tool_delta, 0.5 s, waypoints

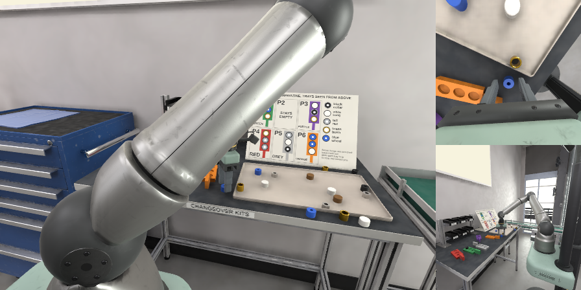R 26 361 629, 0 100 0, 30 0 -95, 44. Base. Camera 385, 0 35 94, 100 -1 0

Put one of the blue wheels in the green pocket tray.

R500500504500500500460 B500500500
